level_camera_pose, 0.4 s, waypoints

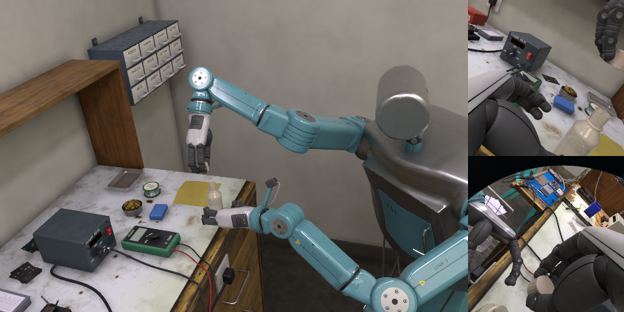R -133 581 986, 1 100 0, -30 0 -95, 17, tips 16 30 124, 23 62 125, 4 62 125. L -97 693 947, -32 34 88, 94 -1 34, 64, tips 15 -7 125, 21 -86 126, 4 -86 125. Camera 772, -4 49 87, 100 9 0
R467645496501600500470500405017t500500500i500500500m500500500 L476673487468534588594499534064t500500500i500500500m500500500

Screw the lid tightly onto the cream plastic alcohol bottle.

R470654500501600500516500401002t503528488i498483493m501488495 L472678497468534588594500535064
